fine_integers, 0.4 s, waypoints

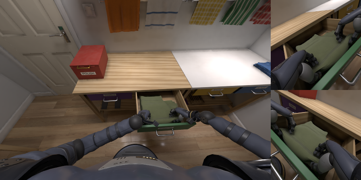R 373 -279 69, -13 29 -95, 93 37 -2, 28, tips 15 25 124, 21 68 125, 4 68 125, -12 69 122, -27 70 109. L 358 -95 67, -11 -28 -95, -97 25 3, 27, tips 15 -25 125, 21 -68 125, 4 -68 125, -12 -68 122, -28 -70 109. Base. Head 0 52. Camera 125 0 728, 62 0 -79, 0 -100 0
37334,-27918,6855,-16037,-23580,-2412,2794,1480,2486,12443,2075,6792,12496,401,6768,12524,-1209,6870,12196,-2735,7001,10915,35846,-9535,6738,17604,-22686,2314,2746,1506,-2520,12464,2122,-6755,12533,401,-6776,12537,-1227,-6772,12169,-2774,-7009,10936,0,0,0,9,9081

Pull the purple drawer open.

37334,-27918,6855,-16035,-23576,-2414,3535,1493,2178,12445,2075,7175,12497,400,7250,12526,-1210,7250,12197,-2736,7477,10914,36046,-9535,6738,17599,-22688,2318,3637,1515,-2107,12466,2126,-7242,12533,401,-7257,12539,-1227,-7251,12169,-2775,-7484,10934,-6,0,-5,4,9082
